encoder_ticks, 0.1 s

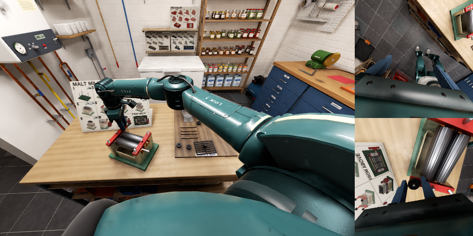R joints 86 0 -97 42 -88 82 153, 595 -31 132, 0 0 -100, -93 37 0, 35. L joints 128 70 -94 128 120 -107 62, 298 271 368, 0 0 -100, 0 -100 0, 110. Torso joints 492. Base. Head -32 43. Camera 100 -44 565, 62 -39 -68, -53 -85 0
3023,2053,944,2523,1050,2985,3794,35,3500,2847,981,3504,3418,835,2752,110,492,0,0,2048,1686,2536

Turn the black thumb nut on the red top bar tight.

3023,2053,944,2524,1049,2985,3715,41,3500,2847,981,3504,3418,835,2752,110,492,0,0,2048,1687,2536
